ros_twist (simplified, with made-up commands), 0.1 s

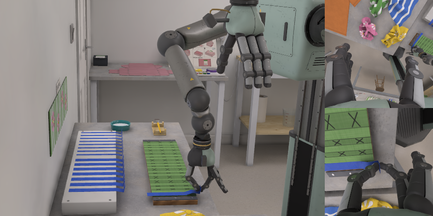R 395 14 42, 0 1 -100, -95 31 0, 0, tips 0 -7 143, 23 80 144, 0 6 146, -23 84 143. L 548 425 527, 0 0 -100, 0 -100 0, 126, tips 0 76 145, 23 -74 147, 0 -74 147, -23 -74 147. Base. Camera 1093 1246 720, -39 -88 -27, -92 40 3

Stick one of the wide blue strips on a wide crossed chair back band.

right_twist: {linear: {x: 0.000, y: 0.000, z: 0.000}, angular: {x: 0.00, y: 0.00, z: 0.00}}
right_gripper: {position: 0.000}
right_thumb: {thumb_x: 0.000, thumb_y: 0.000, thumb_z: 0.000}
right_index: {index_x: 0.000, index_y: 0.000, index_z: 0.000}
right_middle: {middle_x: 0.000, middle_y: 0.000, middle_z: 0.000}
right_ring: {ring_x: 0.000, ring_y: 0.000, ring_z: 0.000}
left_twist: {linear: {x: 0.000, y: 0.000, z: 0.000}, angular: {x: 0.00, y: 0.00, z: 0.00}}
left_gripper: {position: 0.126}
left_thumb: {thumb_x: 0.000, thumb_y: 0.000, thumb_z: 0.000}
left_index: {index_x: 0.000, index_y: 0.000, index_z: 0.000}
left_middle: {middle_x: 0.000, middle_y: 0.000, middle_z: 0.000}
left_ring: {ring_x: 0.000, ring_y: 0.000, ring_z: 0.000}
cmd_vel: {linear: {x: 0.000, y: 0.000}, angular: {z: 0.00}}
